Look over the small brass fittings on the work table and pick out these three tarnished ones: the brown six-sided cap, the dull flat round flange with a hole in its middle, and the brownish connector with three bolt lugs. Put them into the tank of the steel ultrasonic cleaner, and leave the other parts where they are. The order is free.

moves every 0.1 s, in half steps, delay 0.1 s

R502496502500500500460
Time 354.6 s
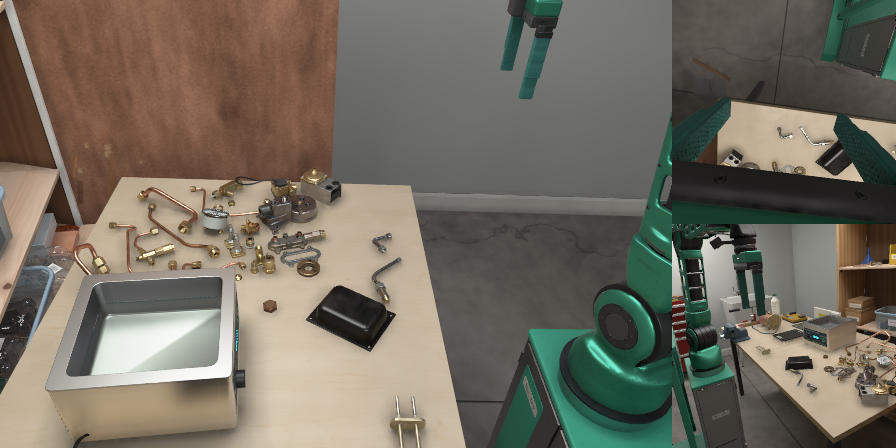C538 R596602504500600500501500400128e627533407

R494502500500500502460
R480508491500498502460
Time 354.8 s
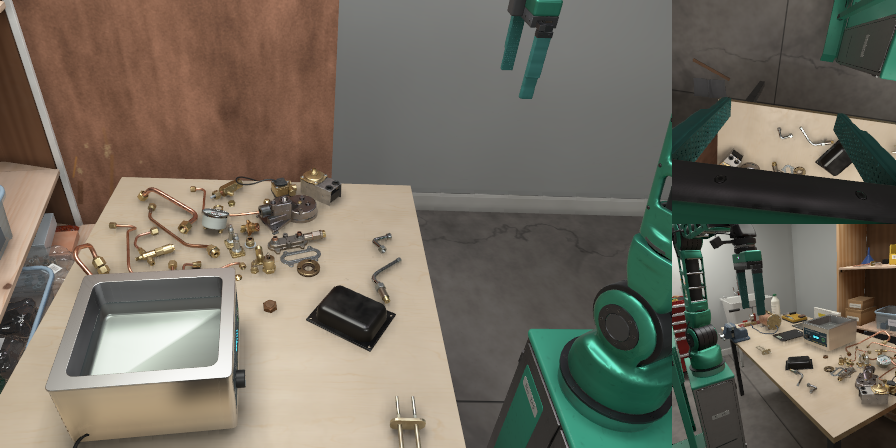C538 R595602504501600500501500400124e627533406

R463518483500496502460
R441528472500492500460
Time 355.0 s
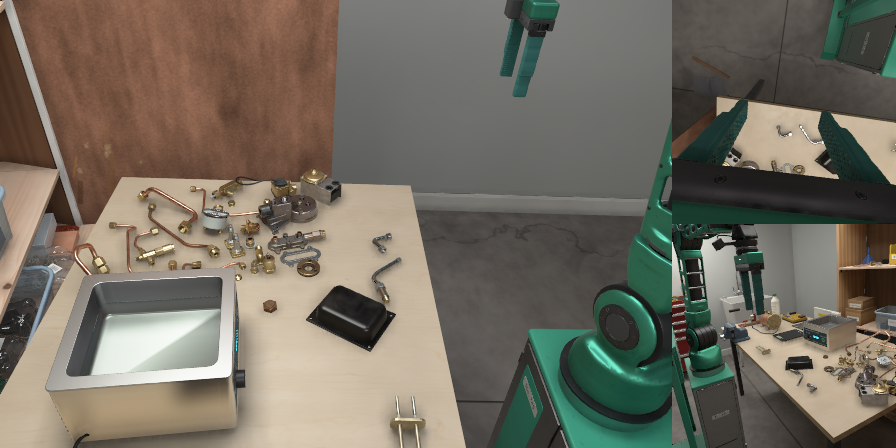C538 R593604503500600501502501400088e627533406

R427538463498490500460
R414546455498488500460
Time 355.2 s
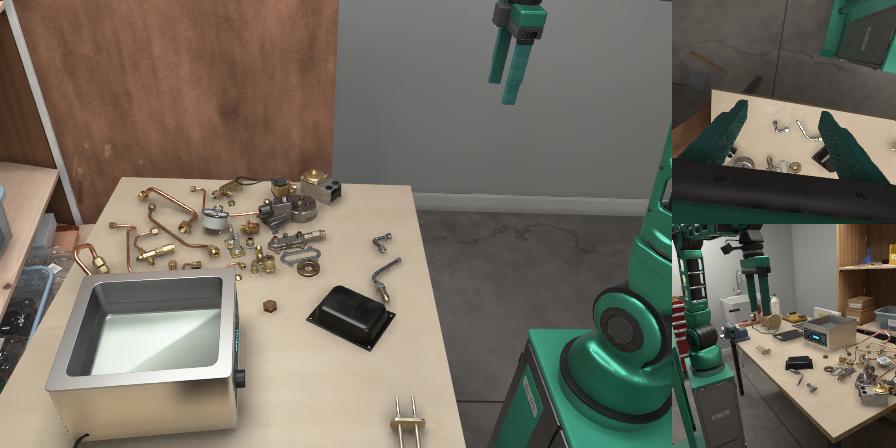C538 R588606500500600500503500400088e626533404

R408550452500486500477
R408550450500484502500
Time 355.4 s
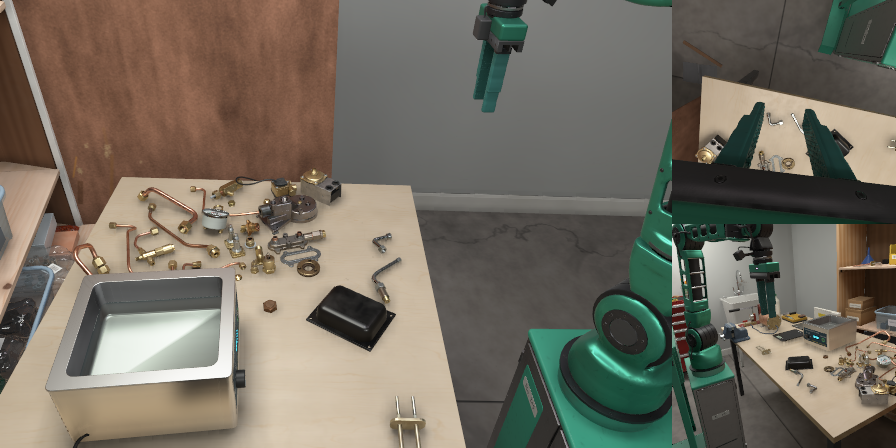C538 R577612494500600500509500400048e625533404

R410548452500484502500
R408550452500484502500
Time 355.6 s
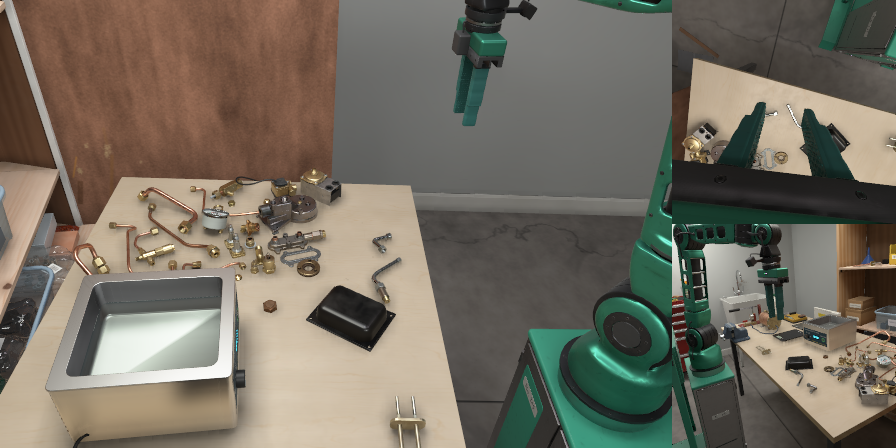C538 R567618489500600500515500401045e624533403

R410550452500482500500
R410552452500482500500
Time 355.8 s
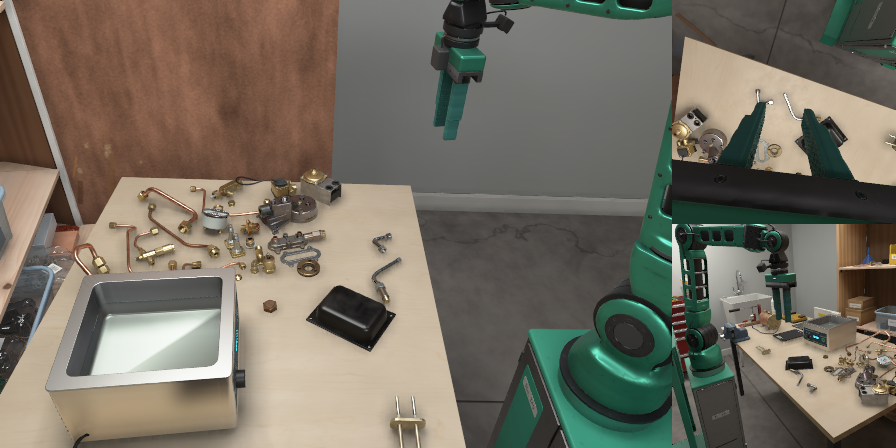C538 R558623485500600500520500402045e622533404

R408554452500482502500
R412552455500484502500
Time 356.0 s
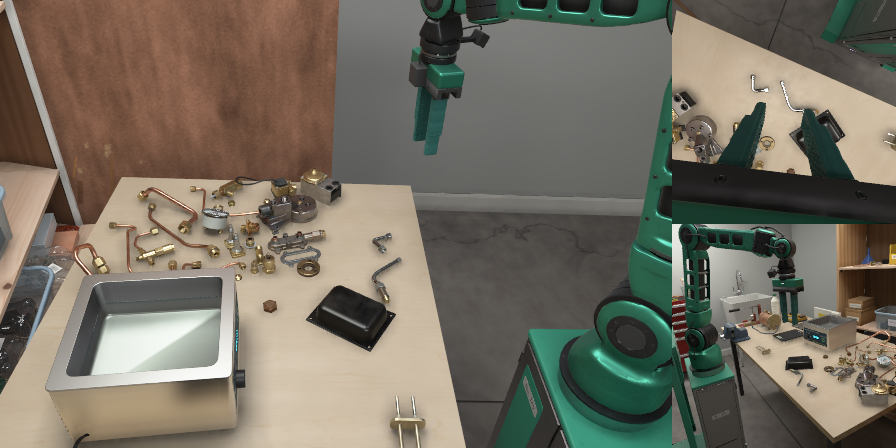C538 R548628479501600500527500404045e618533405

R412554453500484502500
R410556450500484502500
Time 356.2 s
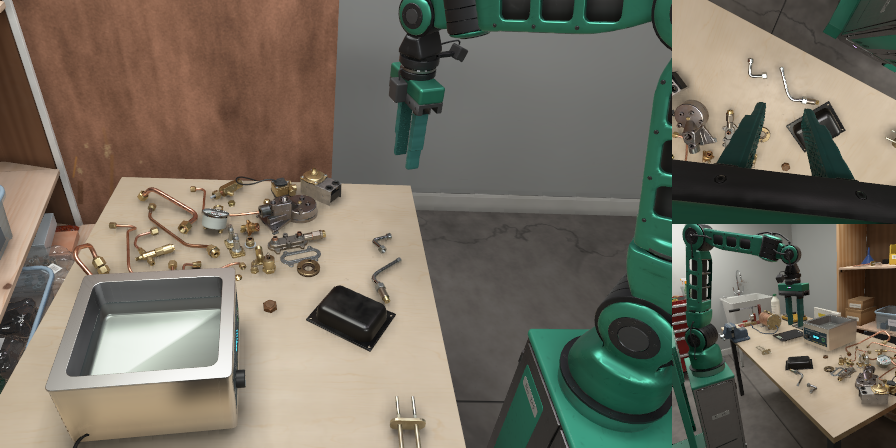C538 R538634475501600500532500405045e615534407

R412556453500484502500
R412556455500482502500
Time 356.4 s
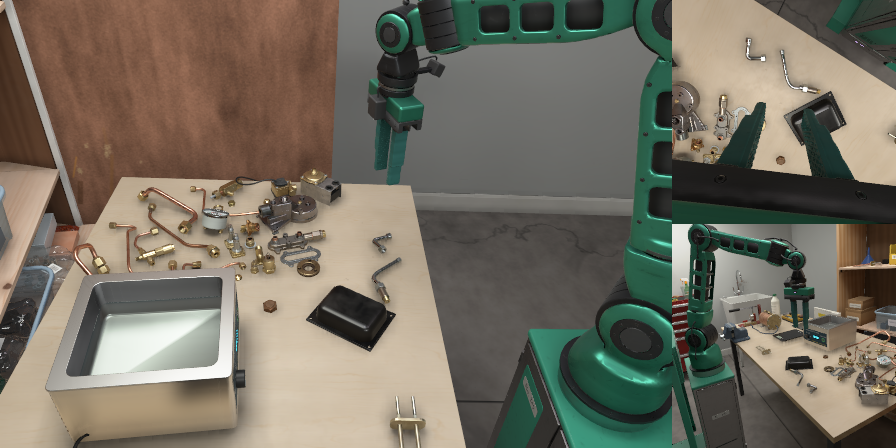C538 R529640469500600500538500407045e610535409

R416556457500482502500
R414558453500482502500
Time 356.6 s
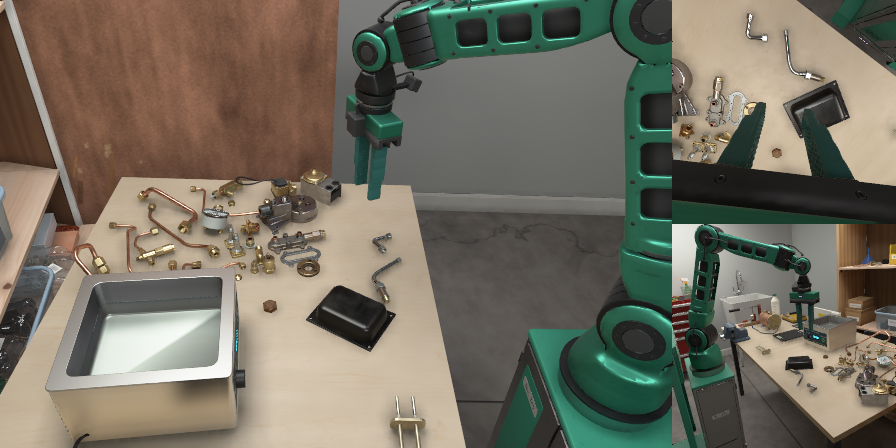C538 R520646465500600500544500410045e604537411

R414560455500484502500
R416562457500484502500e407544534
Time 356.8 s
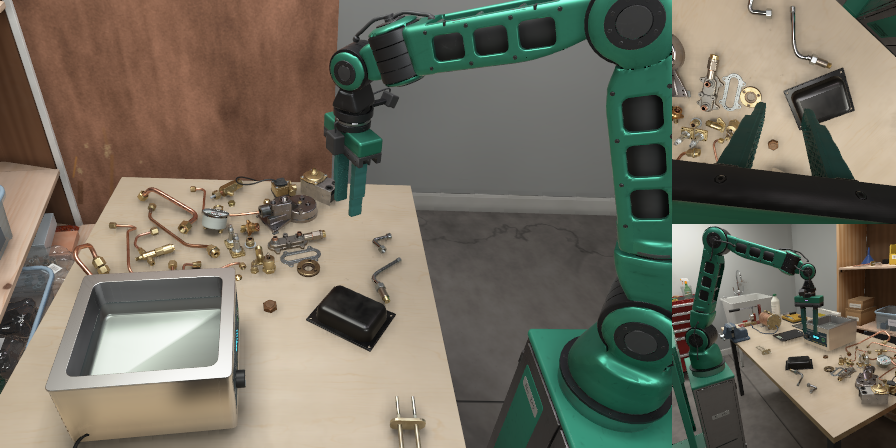C538 R511652460500600500549500413045e598539413

R418566457500484500500
R422566457500484502500
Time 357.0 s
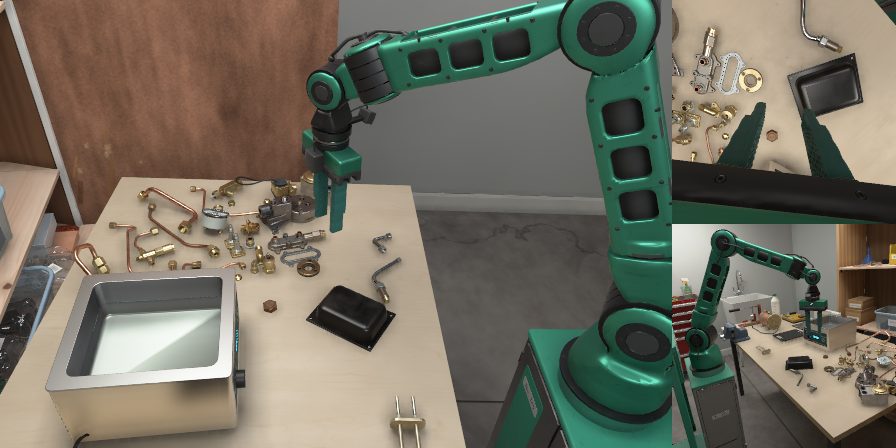C538 R502659455501600500554499416045e591542415

R422570457500484502500
R425574461500486502500
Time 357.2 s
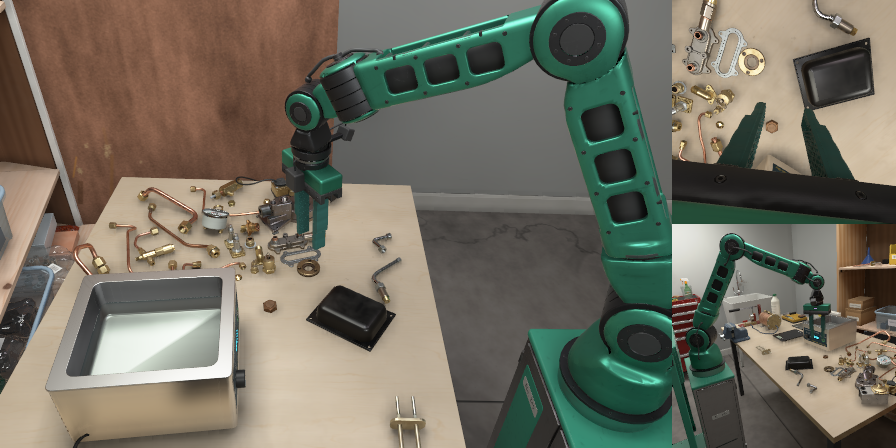C538 R495665452501600500558499418045e583546417

R433576465500490502500
R441574470500492502500
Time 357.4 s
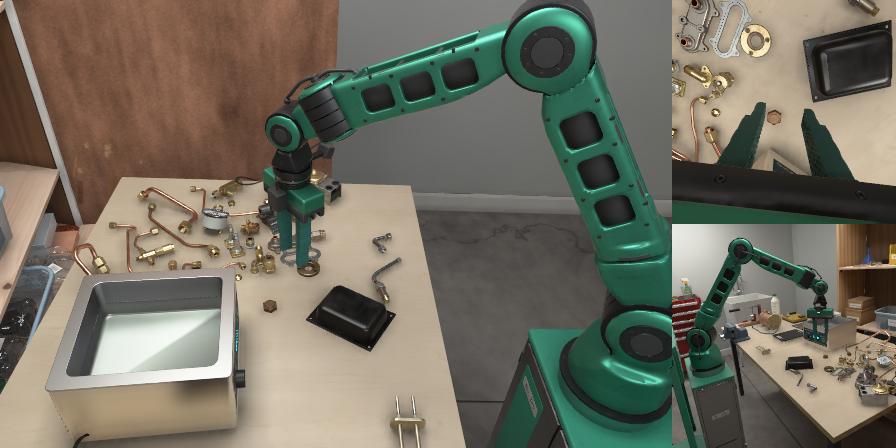C538 R486674447501600500563499422045e575550418

R457568476
R473560483
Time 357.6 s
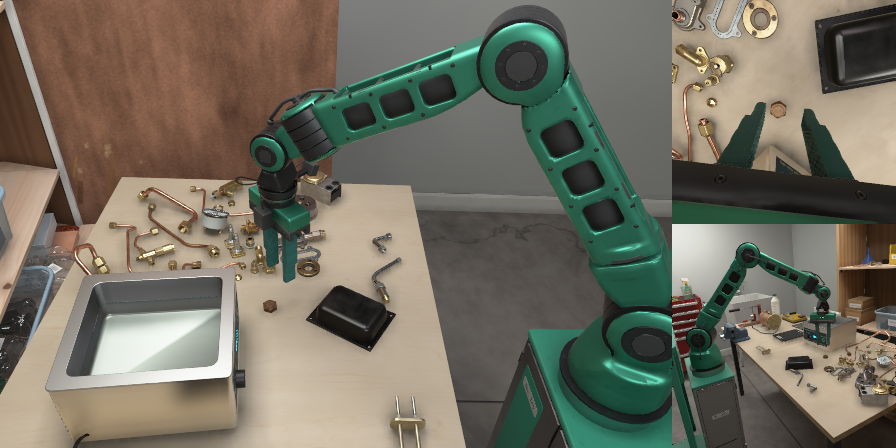C538 R480682444501600499565499424045e568555418

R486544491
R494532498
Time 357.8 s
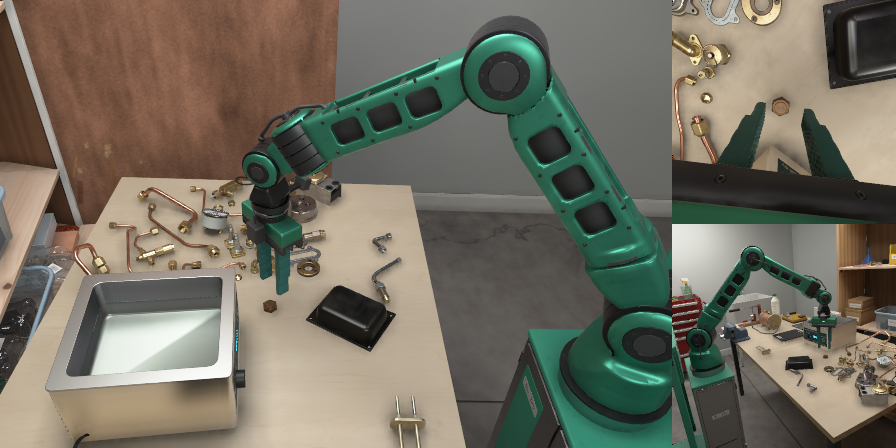C538 R477688442501600499565499424045e563559419

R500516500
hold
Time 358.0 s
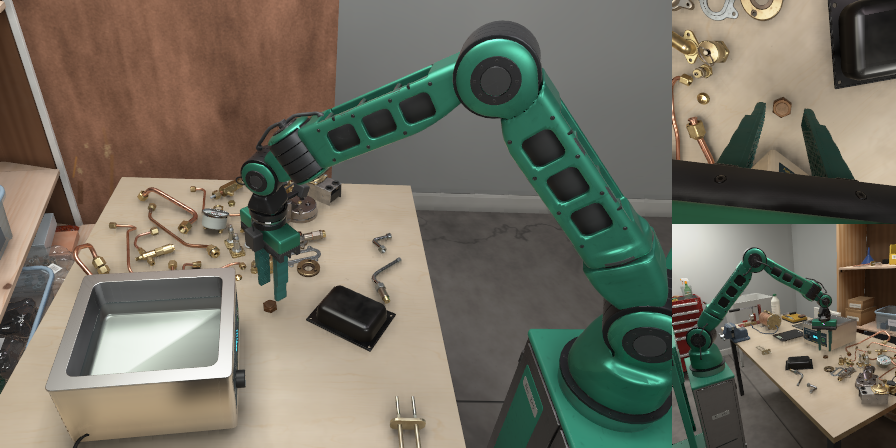C538 R477691442500600500565499424045e561561419

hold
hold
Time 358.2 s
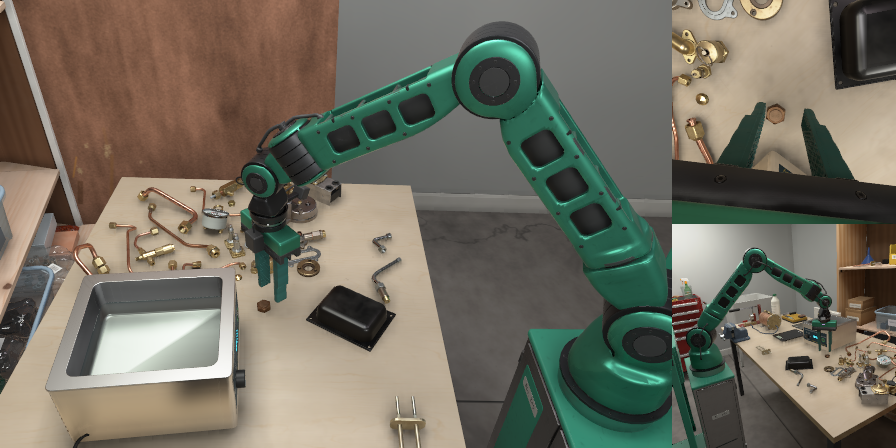C538 R477692442500600500565500424045e561561420

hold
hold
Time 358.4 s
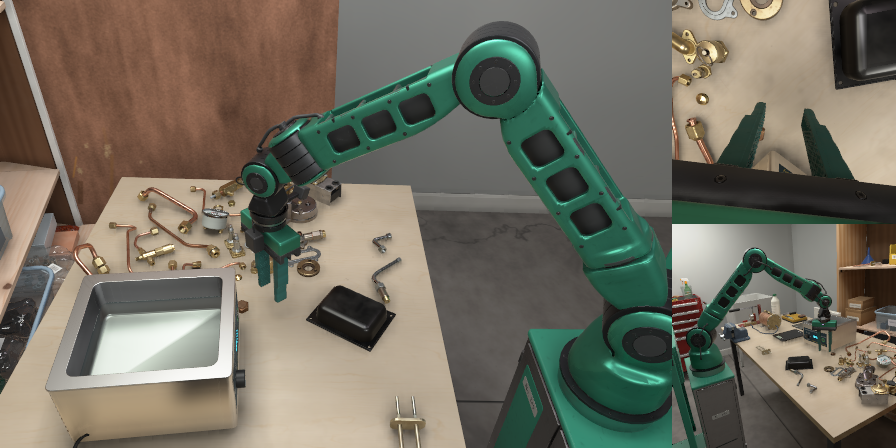C538 R477692442500600500565500424045e561561420

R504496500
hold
